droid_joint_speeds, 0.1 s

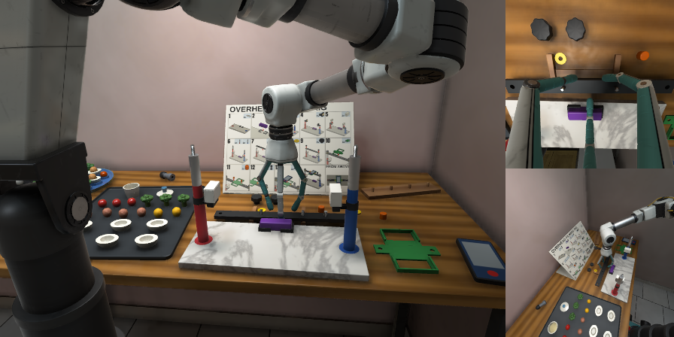R joints 53 64 -77 98 -109 72 -24, 435 -314 834, 0 0 -100, -50 -87 0, 57, tips 0 -35 200, 30 18 199, -30 18 200. Torso joints 472. Base. Camera -346 -366 1253, 92 15 -35, 14 -99 -5

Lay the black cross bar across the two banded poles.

[-0.02, -0.02, -0.01, -0.01, -0.06, -0.02, 0.03, 0.67, 0.000, 0.000, 0.000, 0.000, 0.000, 0.000, 0.000, 0.000, 0.000, 0.000, 0.000, 0.000, 0.00]
